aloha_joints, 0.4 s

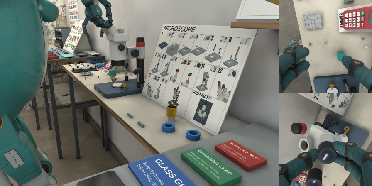R joints 105 43 -74 133 -107 96 87, 372 -37 299, 54 -1 -84, -76 -42 -49, 19, tips 0 -18 145, 12 18 146, -12 19 146. L joints 87 78 -77 108 -81 84 38, 429 294 229, -1 0 -100, 98 -17 -1, 51, tips 0 35 146, 12 -34 146, -12 -33 146. Torso joints 487. Base. Camera 34 -898 305, 46 83 -31, 87 -49 0
[1.521, 1.370, -1.337, 1.891, -1.416, 1.467, 0.669, 0.41, 0.000, 0.035, 0.146, 0.012, -0.034, 0.146, -0.012, -0.033, 0.146, 1.833, 0.759, -1.291, 2.320, -1.874, 1.670, 1.511, 0.15, 0.000, -0.018, 0.145, 0.012, 0.018, 0.146, -0.012, 0.019, 0.146, 0.487, 0.000, 0.000, 0.000]

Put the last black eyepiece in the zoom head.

[1.521, 1.369, -1.337, 1.889, -1.416, 1.467, 0.668, 0.41, 0.000, 0.035, 0.146, 0.012, -0.034, 0.146, -0.012, -0.034, 0.146, 1.830, 0.760, -1.294, 2.320, -1.879, 1.668, 1.508, 0.12, 0.000, -0.018, 0.145, 0.012, 0.018, 0.146, -0.012, 0.019, 0.146, 0.487, 0.000, 0.000, 0.000]
